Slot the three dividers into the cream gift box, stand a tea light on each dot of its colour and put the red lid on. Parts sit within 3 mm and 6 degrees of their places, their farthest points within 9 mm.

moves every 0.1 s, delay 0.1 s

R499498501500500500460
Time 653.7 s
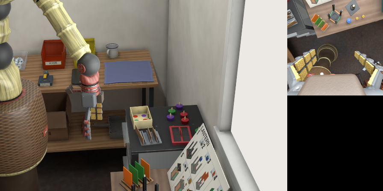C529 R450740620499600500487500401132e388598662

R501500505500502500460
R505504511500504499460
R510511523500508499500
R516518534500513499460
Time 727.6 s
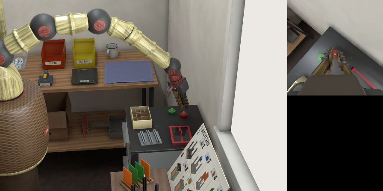C529 R553790750526592529574500432013e450663712

R499499499
R499503499
R498508499
R498514499
R499516500
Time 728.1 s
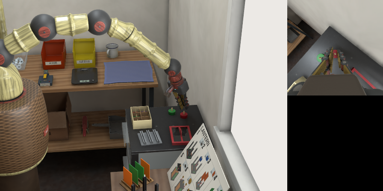C529 R553793750526592529574500433013e451666712

R499513500
R498508499
hold
hold
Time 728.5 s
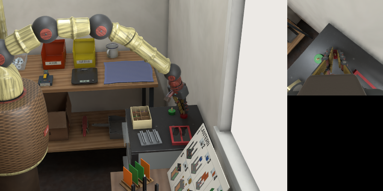C529 R553798750526592529574500432013e451669712

hold
R499499499
hold
R498499499500500500495
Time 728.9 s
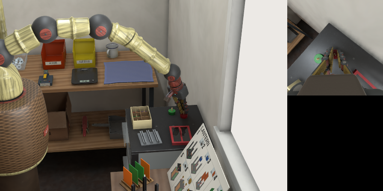C529 R553798750526592529574500432013e452670712

R498499499
hold
hold
hold
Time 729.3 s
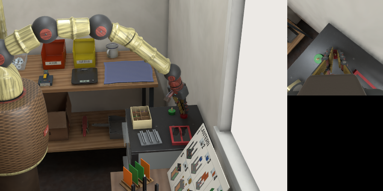C529 R553798750526592529574500432012e452670712

hold
R498498499
R498491499
R496482498500499500500
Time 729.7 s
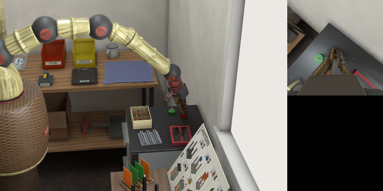C529 R552798750526592529574500432008e451669712

R488469497500495499500
R477462495500490499500
R468467494500485500500
R463479493500482501500
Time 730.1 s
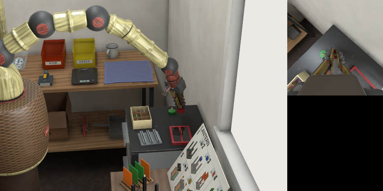C529 R545786748524592532581499442008e447655710

R461492493500480501500
R461497493500480500500
R461499493500480500500
R460498492500480501500
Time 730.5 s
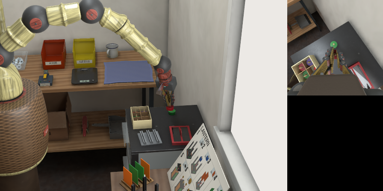C529 R530784746514592537594499465008e443648707

R460497492500480501500
R460498492500480500500
R460499493500481500500
R462499493500482501500
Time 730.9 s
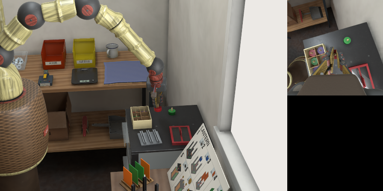C529 R515784743504592539600499492008e439643705

R468498494500484501500
R474499494500487500500
R482498496500491500500
R487499497500494501500
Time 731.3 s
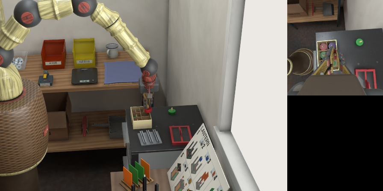C529 R504784741497592539600500510008e437641704

R494497499
R498498499500499500500
R499498499
hold
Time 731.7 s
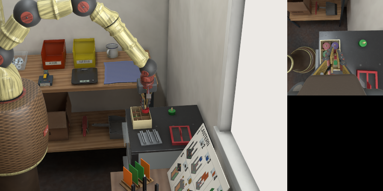C529 R503784741495592539599500513008e437640704

hold
R498499499500501500500
R498500498
R498504498500501500500
R499507498500501500500
R499513499
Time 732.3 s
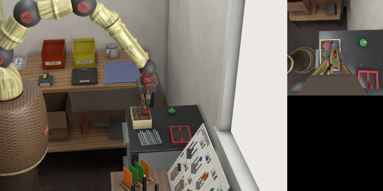C529 R502785741495592539599500512008e437642704

R499517499
R498520499
R498518499
R499512499
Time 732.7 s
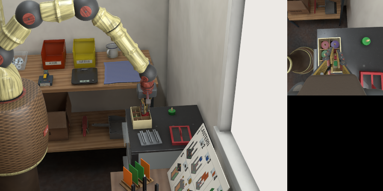C529 R503793741495592539599500511008e440647704

R498508499
hold
hold
hold
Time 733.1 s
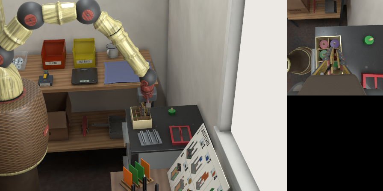C529 R503796741495592539599500511008e441649704

hold
R499499499500500500505
hold
hold
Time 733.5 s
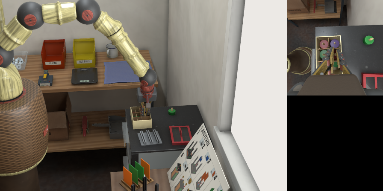C529 R503796741495592539599500511008e441649704

hold
hold
hold
R498498499
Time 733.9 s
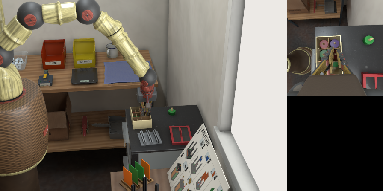C529 R503796741495592539599500511013e441649704

R498493499
R499486499
R499477500
R501474501500501500500
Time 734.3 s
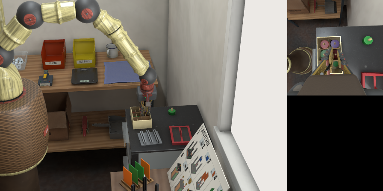C529 R503792741496592539599500511013e439646704

R512479507500504500500
R527488513500508500500
R540497520500511500500
R547502523500513500500
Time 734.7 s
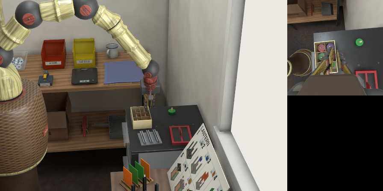C529 R512787745499592539600500501013e441646706

R548504524500514500500
R545504522501514499500
R538502519501512499500
R531501515501510499500
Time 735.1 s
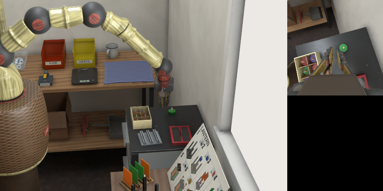C529 R531790755505592538599501484013e446658711

R522499510500507499500
R513499506500505499500
R505498502
hold
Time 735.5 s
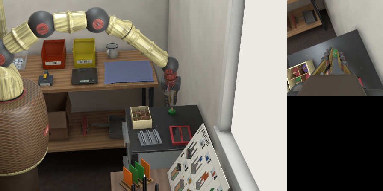C529 R538790758508592538597501476013e448662713

hold
R498503499
R499509500
R498516500
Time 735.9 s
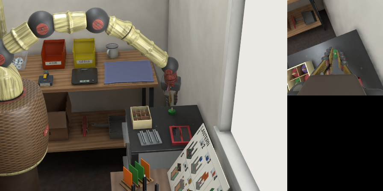C529 R538792758509592538597501476013e449664713

R499516500
R498513499
R498507499501500499500
R498502499
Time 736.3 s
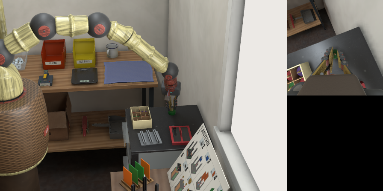C529 R538798758509592538597500476013e450668713

hold
hold
hold
hold
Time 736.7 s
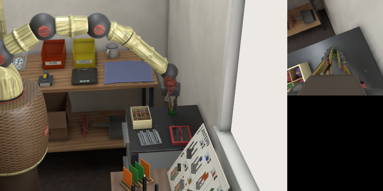C529 R538798758509592539597500476013e450668713

R499499499500500500495
hold
R498499499
hold
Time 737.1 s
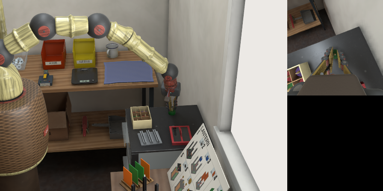C529 R538798758509592538597500476013e450669713

hold
hold
hold
hold
R498495499
